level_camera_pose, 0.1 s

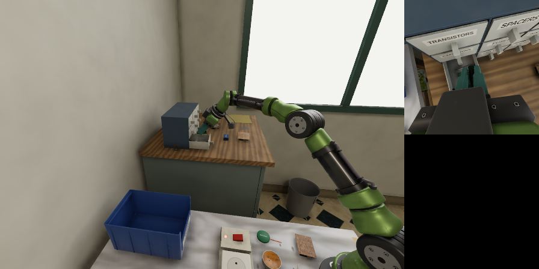R -4 329 763, -54 79 30, 28 -17 95, 12. Camera 405, 0 42 91, 100 0 0
R499582441446579530528483595012

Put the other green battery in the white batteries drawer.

R499587441445578529527484595000
